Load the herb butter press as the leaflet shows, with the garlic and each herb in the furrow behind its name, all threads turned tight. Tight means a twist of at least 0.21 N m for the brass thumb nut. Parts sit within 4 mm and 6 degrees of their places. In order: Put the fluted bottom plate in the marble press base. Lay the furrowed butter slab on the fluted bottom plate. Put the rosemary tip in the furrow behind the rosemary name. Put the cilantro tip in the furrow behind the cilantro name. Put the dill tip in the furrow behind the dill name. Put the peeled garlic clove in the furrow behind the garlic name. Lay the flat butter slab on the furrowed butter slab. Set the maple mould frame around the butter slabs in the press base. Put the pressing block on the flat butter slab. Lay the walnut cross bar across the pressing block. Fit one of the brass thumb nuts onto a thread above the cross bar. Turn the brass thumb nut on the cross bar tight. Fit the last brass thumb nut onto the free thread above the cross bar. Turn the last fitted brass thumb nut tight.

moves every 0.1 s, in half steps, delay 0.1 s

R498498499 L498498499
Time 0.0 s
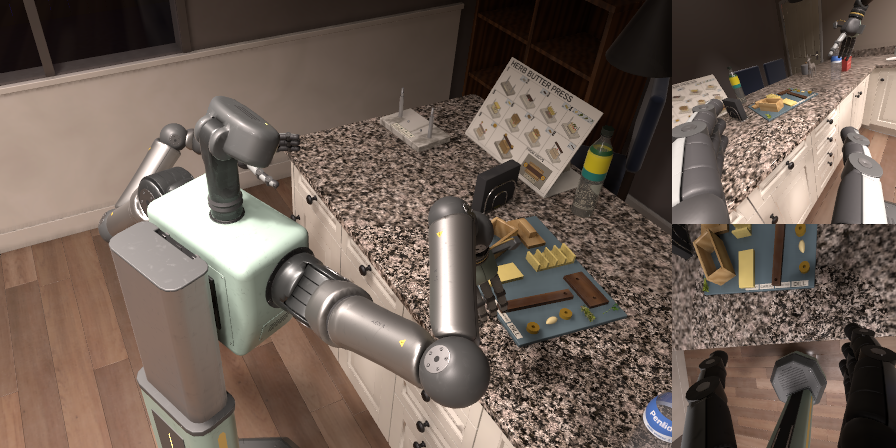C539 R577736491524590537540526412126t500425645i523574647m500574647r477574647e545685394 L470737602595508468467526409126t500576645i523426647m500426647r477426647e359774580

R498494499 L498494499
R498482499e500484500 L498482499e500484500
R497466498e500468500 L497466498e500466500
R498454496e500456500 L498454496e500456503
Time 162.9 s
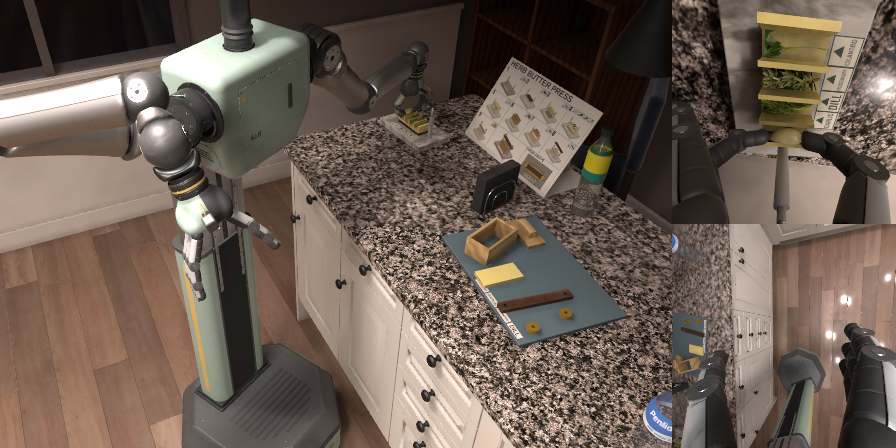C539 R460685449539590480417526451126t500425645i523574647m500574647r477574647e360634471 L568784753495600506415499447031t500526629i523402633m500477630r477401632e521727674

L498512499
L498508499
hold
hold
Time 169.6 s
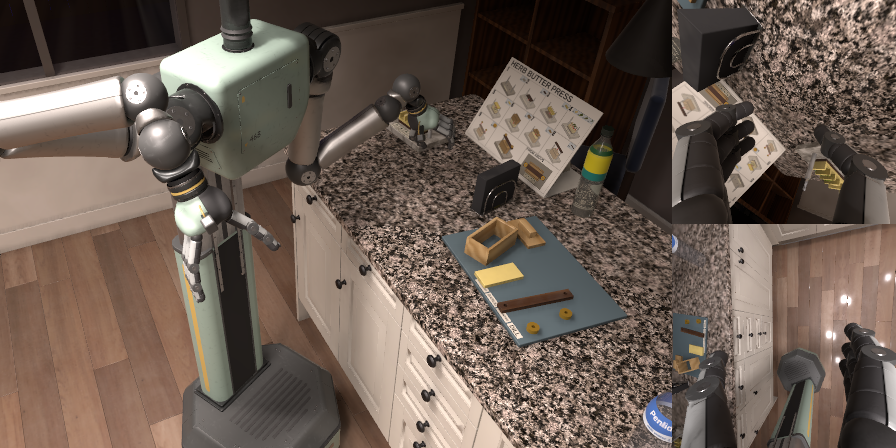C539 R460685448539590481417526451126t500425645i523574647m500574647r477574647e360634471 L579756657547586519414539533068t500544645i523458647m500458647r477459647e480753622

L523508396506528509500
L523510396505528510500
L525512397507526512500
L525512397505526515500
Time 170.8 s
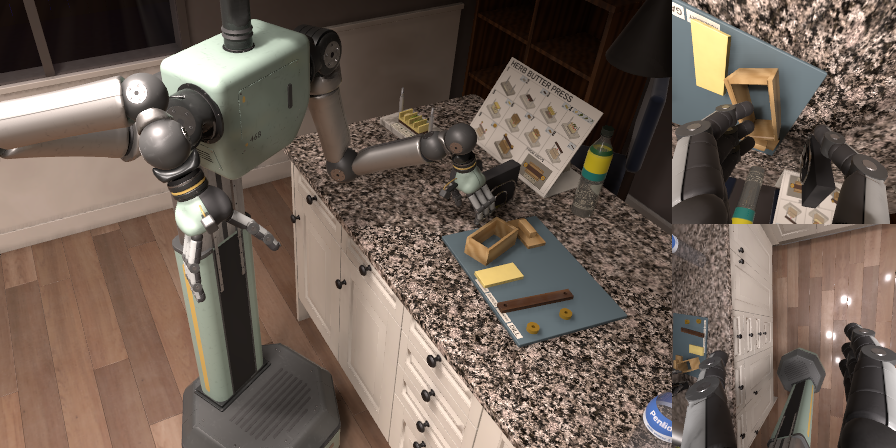C539 R460685448539590480417526451126t500425645i523574647m500574647r477574647e360634471 L594765585521598505445508583068t500544645i523458647m500458647r477458647e514750616

L523512396496528521500
L522514402495528518500
L522512405494526517500
L516518430494520513500
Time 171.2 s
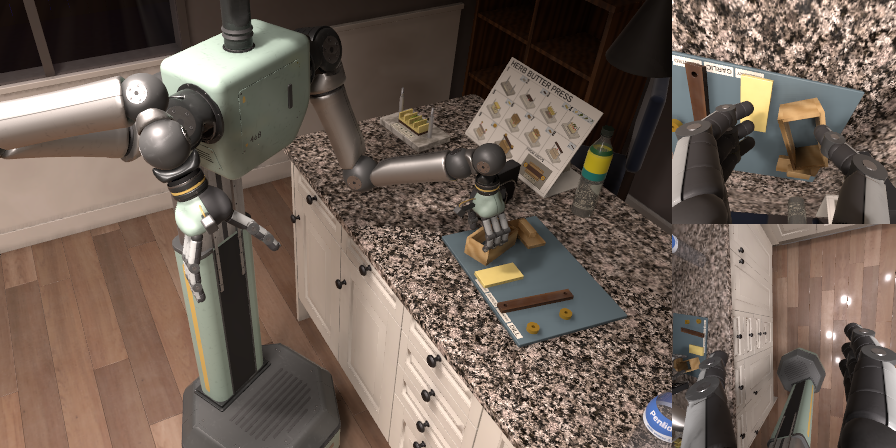C539 R460685448539590480417526451126t500425645i523574647m500574647r477574647e360634471 L599768565508600501461502592068t500544645i523458647m500458647r477458647e522745603

L508526462496512507500
L502522489
hold
hold
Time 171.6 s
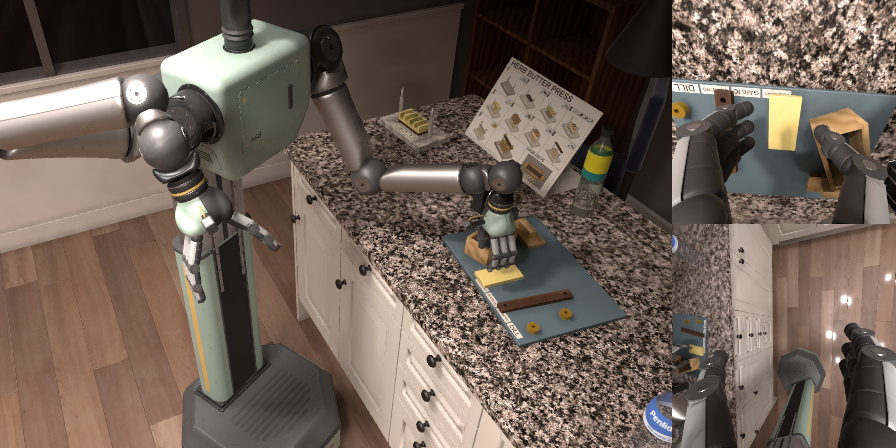C539 R460685448539590481417526451126t500425645i523574647m500574647r477574647e359634471 L601773554501600498470502595068t500544645i523458647m500458647r477458647e525742595

hold
hold
hold
hold
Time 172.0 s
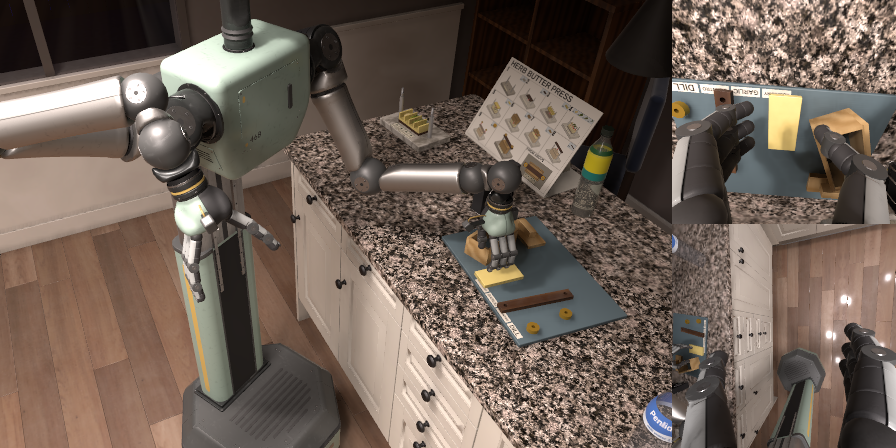C539 R460685448539590481417526451126t500425645i523574647m500574647r477574647e359634471 L601773554501600497470503595068t500544645i523458647m500458647r477458647e525742595

L501500506
hold
hold
hold
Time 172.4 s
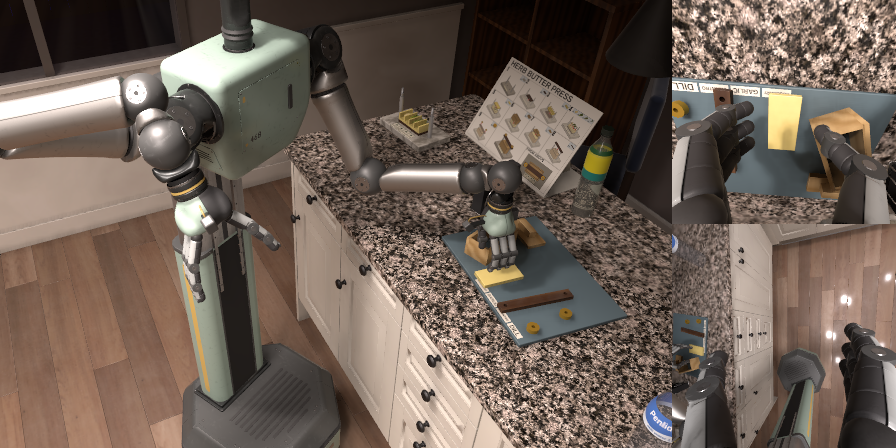C539 R460685448539590481417526451126t500425645i523574647m500574647r477574647e359634471 L601773554501600497470503595068t500544645i523458647m500458647r477458647e525742596

L501512503
L502528504
L504542505502500501500
L507550504
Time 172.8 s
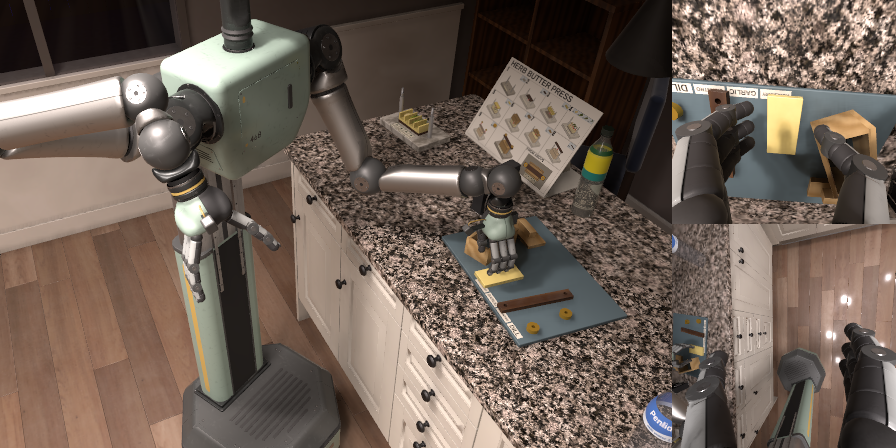C539 R460685448539590481417526451126t500425645i523574647m500574647r477574647e359634471 L602778554501600498470502595068t500544645i523458647m500458647r477458647e525742597

L505556503
L505554503
L502542504
L500528504
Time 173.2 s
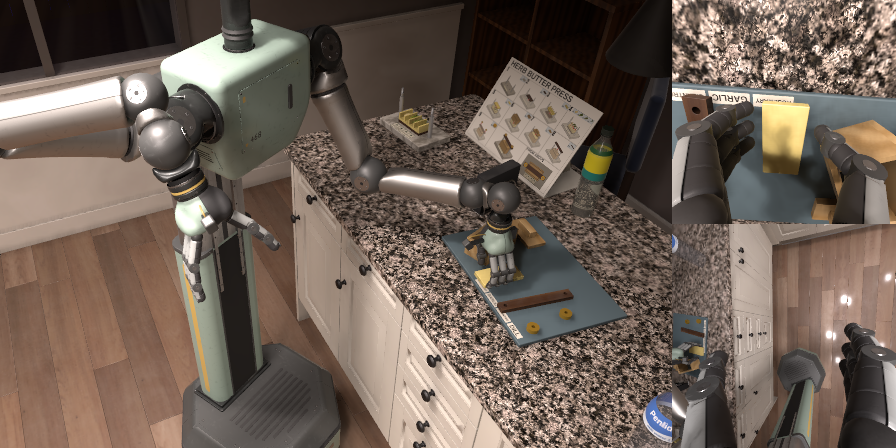C539 R460685448539590481417526451126t500425645i523574647m500574647r477574647e359634471 L603789554500600498470502595068t500544645i523458647m500458647r477458647e525742598

L498512503
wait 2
L501502503
Lt500498500i500502500m500502500r500502500
L501500503t500494500i500505500m500505500r500505500
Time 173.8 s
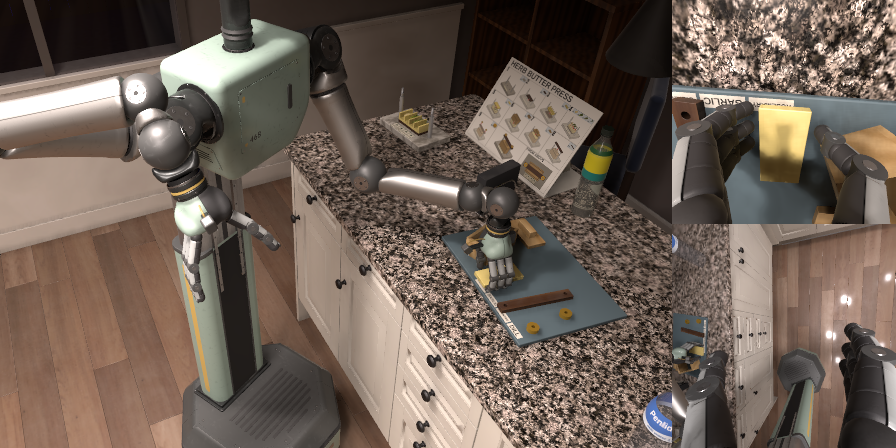C539 R460685448539590481417526451126t500425645i523574647m500574647r477574647e359634471 L603791554501600499470502595068t500544645i523458647m500458647r477458647e525743599

L502500501t500491500i500508500m500509500r500509500
Lt500494500i500505500m500505500r500505500
Lt500495500i500505500m500505500r500505500
Lt500495500i500504500m500504500r500504500
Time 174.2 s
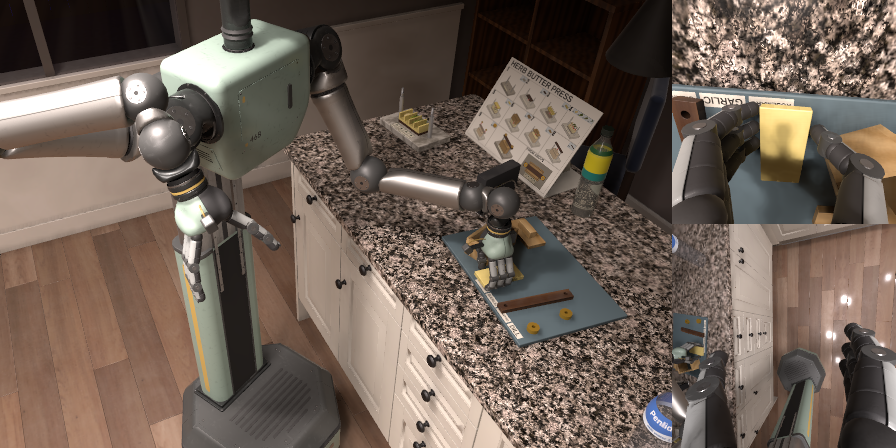C539 R460685448539590481417526451126t500425645i523574647m500574647r477574647e360634471 L603791554500600499470501595056t500539645i523465647m500465647r477465647e525742599

hold
Lt500499500i500501500m500501500r500501500
L501500503t500496500i500502500m500501500r500502500
Lt500493499i500503499m500503499r500503499
hold
L499496502t500492499i500503499m500504499r500504499
L499490502i500503500
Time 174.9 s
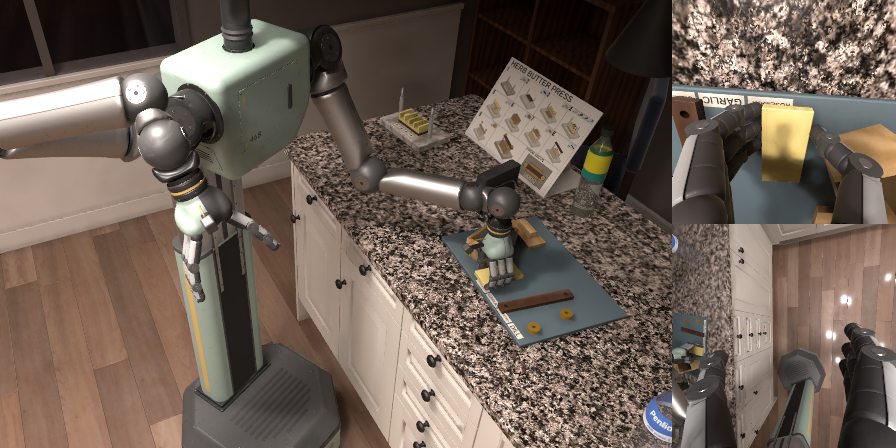C539 R460685448539590481417526451126t500425645i523574647m500574647r477574647e360634471 L603791554500600499470502595052t500537645i523468646m500468646r477468647e525742599

L499482502
L499474502
L498468503
L500468504
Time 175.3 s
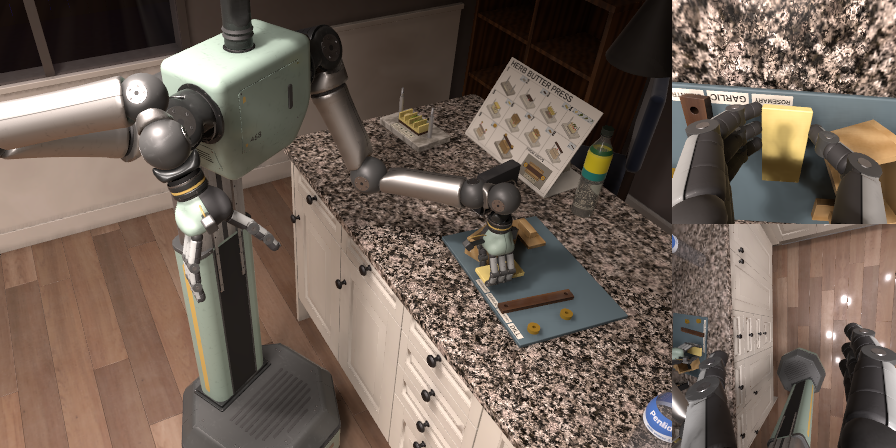C539 R460685448539590481417526451126t500425645i523574647m500574647r477574647e359634471 L603787554501600498470502595050t500536645i523468647m500468646r477468646e525742598

L501478503
hold
hold
hold
L498478503496500495500
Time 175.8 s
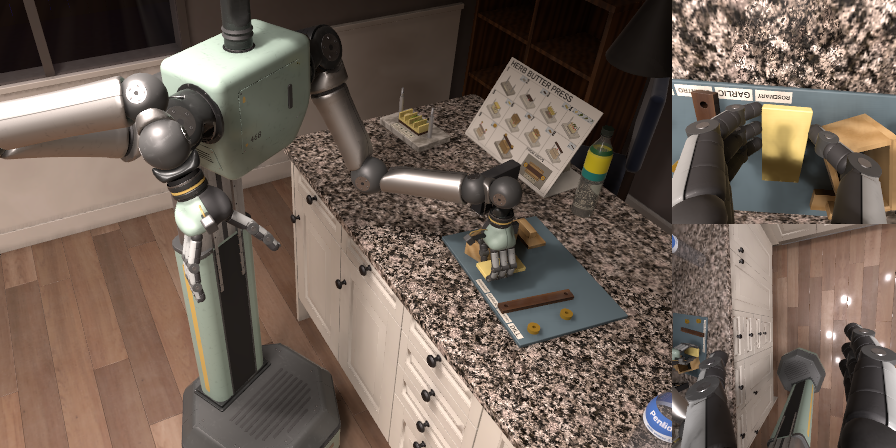C539 R460685448539590481417526451126t500425645i523574647m500574647r477574647e359634471 L603784554501600498470502595050t500536645i523468647m500468646r477468646e526742597

L497454505491500487500
L495428508490500479500
L493408515488498474500
L491404537488490471500
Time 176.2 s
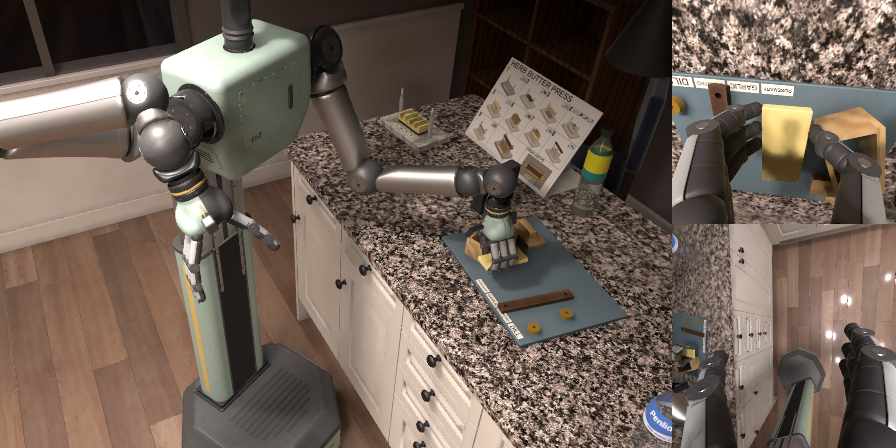C539 R460685448539590481417526451126t500425645i523574647m500574647r477574647e359634471 L603775555509599493470509595050t500536645i523468647m500468646r477468646e522744598

L488418563491482473500
L486446588494474480500
L484472604497470486500
L484486611500470488500
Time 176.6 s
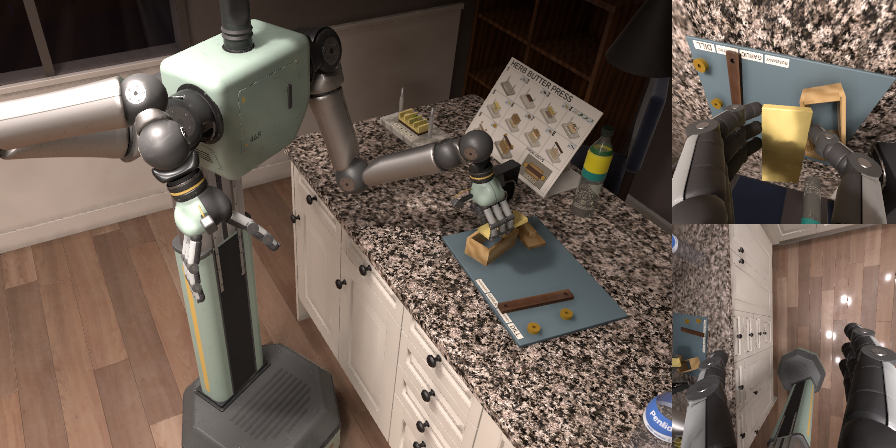C539 R460685448539590481417526451126t500425645i523574647m500574647r477574647e359634471 L601757567530595489462523590050t500536645i523468647m500468646r477468646e515748606

L485488613500468488500
L484490611499468487500
L484490611499468487500
L484490611498470489500
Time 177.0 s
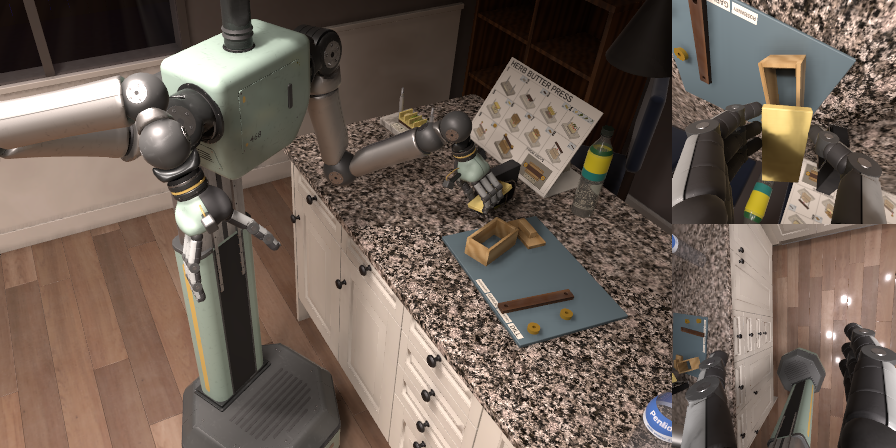C539 R460685448539590481417526451126t500425645i523574647m500574647r477574647e360634471 L598755591540591496444528578050t500536645i523468647m500468646r477468646e506752621

L482492610496470488500
L482492610496470488500
L484490611496472491500
L485492609495472492500
